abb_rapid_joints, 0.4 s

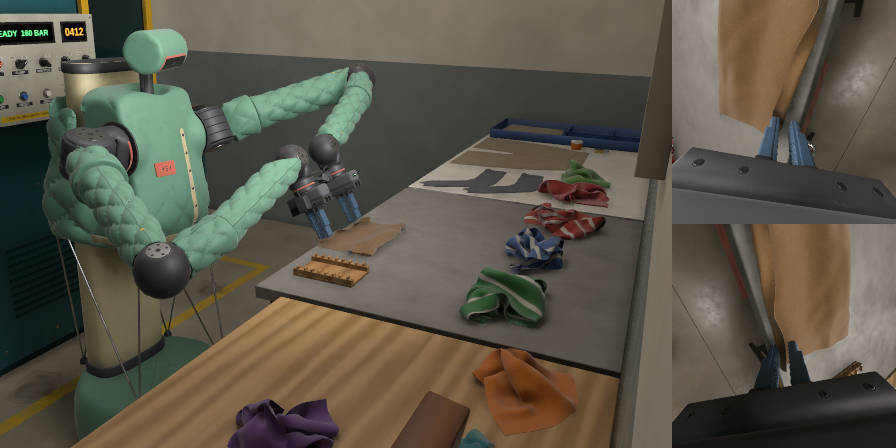R joints 73 28 -72 126 -128 105 173, 654 23 826, 48 2 -87, 87 4 49, 14. L joints 118 52 -121 135 66 -70 0, 647 196 826, 48 2 -88, -88 -5 -48, 14. Torso joints 458. Base. Camera 1479 -1346 1393, -47 82 -32, 86 51 2
T_ROB_R: MoveAbsJ [72.8,27.9,-71.8,125.9,-127.6,105.4,173.0], vmax, fine, tool0;
T_ROB_R: g_MoveTo 13.7;
T_ROB_L: MoveAbsJ [118.1,51.6,-120.8,134.6,66.0,-70.1,0.5], vmax, fine, tool0;
T_ROB_L: g_MoveTo 14.3;
Set_torso [457.9];
Set_base [0.0,0.0,0.0];

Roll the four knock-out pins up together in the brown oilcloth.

T_ROB_R: MoveAbsJ [72.8,27.7,-71.3,125.7,-126.4,105.8,173.1], vmax, fine, tool0;
T_ROB_L: MoveAbsJ [118.2,51.6,-120.7,134.4,67.5,-70.1,-0.3], vmax, fine, tool0;
